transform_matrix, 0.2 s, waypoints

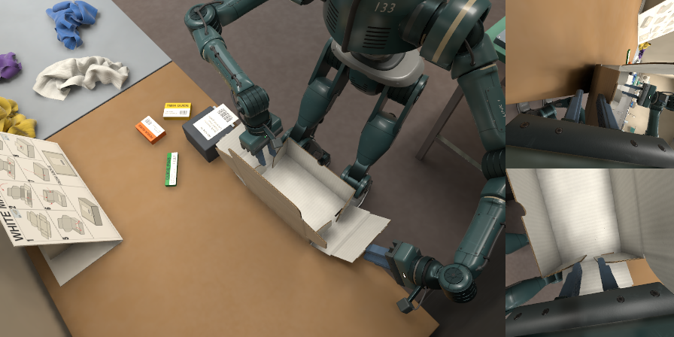R 459 -20 80, 3 19 -98, 100 -8 1, 30. L 510 336 70, 7 -83 -55, -5 -56 83, 26. Base. Camera 856 346 1001, -33 -35 -88, -65 76 -7
right matrix: 0.079 0.996 0.030 0.459 0.978 -0.083 0.190 -0.020 0.191 0.014 -0.981 0.080; gripper: 0.030
left matrix: 0.996 -0.050 0.075 0.510 0.035 -0.556 -0.831 0.336 0.083 0.830 -0.552 0.070; gripper: 0.026
base: 0.000 0.000 0.000

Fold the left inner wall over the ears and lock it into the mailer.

right matrix: 0.083 0.996 0.023 0.460 0.980 -0.086 0.177 -0.023 0.178 0.008 -0.984 0.068; gripper: 0.033
left matrix: 0.996 -0.048 0.073 0.511 0.034 -0.556 -0.831 0.336 0.081 0.830 -0.552 0.069
